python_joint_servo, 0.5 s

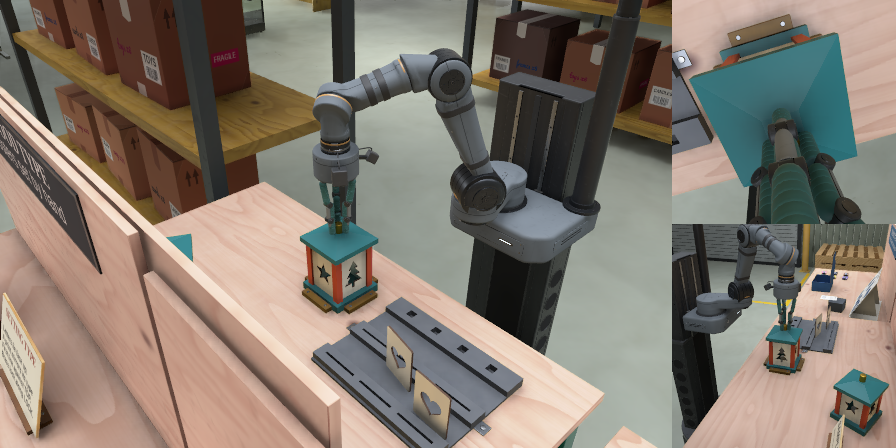R joints -16 49 13 97 -24 84 -83, 486 -134 189, -1 0 -100, 45 -89 -1, 20. Torso joints 731. Base. Camera 1196 726 914, -53 -65 -54, -76 64 -3
arm.servo_j([-0.280, 0.848, 0.225, 1.693, -0.427, 1.461, -1.452])
arm.gripper.move(0.020)
torso.move(0.731)
base.move(0.000, 0.000, 0.000)

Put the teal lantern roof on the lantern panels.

arm.servo_j([-0.287, 0.853, 0.233, 1.703, -0.418, 1.438, -1.433])
arm.gripper.move(0.007)
